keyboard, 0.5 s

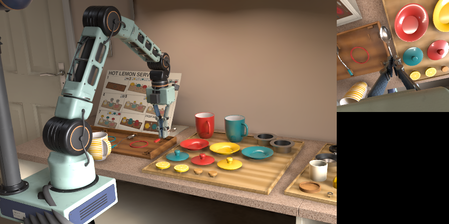R -52 521 1593, 0 100 -1, 86 -1 -50, 4. Base. Camera 1411, -2 27 96, 100 6 0

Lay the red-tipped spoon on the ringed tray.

> a35 f16 w33 x4
